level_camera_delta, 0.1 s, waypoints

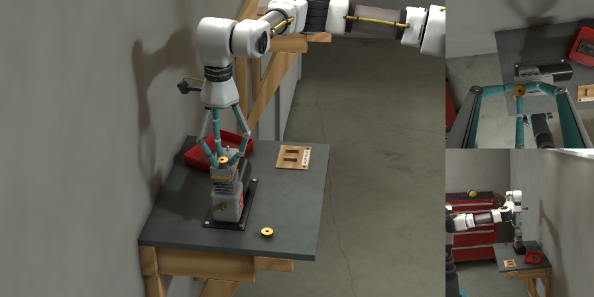R -33 853 1429, 0 100 -1, 74 0 68, 25, tips 0 -18 200, 16 10 199, -16 9 199. Base. Camera 1832, -2 50 87, 100 4 0

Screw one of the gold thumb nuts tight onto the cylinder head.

R499500500500565500482t500508497i491495497m510494497 B499500500
